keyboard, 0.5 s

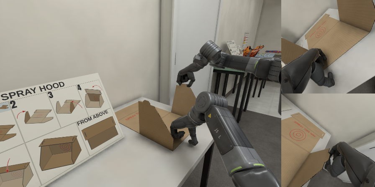R 229 260 765, 0 100 0, -74 0 67, 0, tips 17 41 106, 20 50 107, 6 45 63, -10 43 56, -22 42 51. L 162 401 505, 4 100 -5, 66 -6 -75, 29, tips 16 -16 107, 16 -77 107, 6 -44 74, -10 -41 66, -21 -39 59. Camera 1202, -1 35 94, 100 3 0

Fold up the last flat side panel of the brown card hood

R> a62 s69 k1 j1 L> z3
